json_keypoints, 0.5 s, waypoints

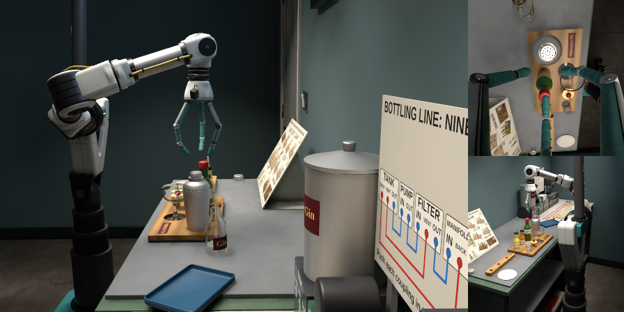R 491 -413 252, -2 1 -100, -84 55 2, 61, tips 0 -37 200, 32 19 199, -32 18 199. Base. Camera 608 -1650 481, -1 98 -19, 100 1 -2
{"arm": {"points": [493.7, -413.5, 372.2, 525.1, -434.8, 251.3, 456.9, -390.4, 253.1], "thumb": [0.0, -37.4, 199.5], "index": [32.1, 18.6, 199.2], "middle": [-31.9, 18.5, 199.5]}, "base": [0.0, 0.0, 0.000]}

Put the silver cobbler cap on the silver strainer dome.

{"arm": {"points": [530.1, -206.3, 363.9, 563.2, -227.9, 243.0, 492.7, -182.0, 244.8], "thumb": [0.0, -38.4, 199.6], "index": [33.5, 19.6, 199.2], "middle": [-33.2, 19.2, 199.6]}, "base": [-0.1, 0.1, 0.000]}
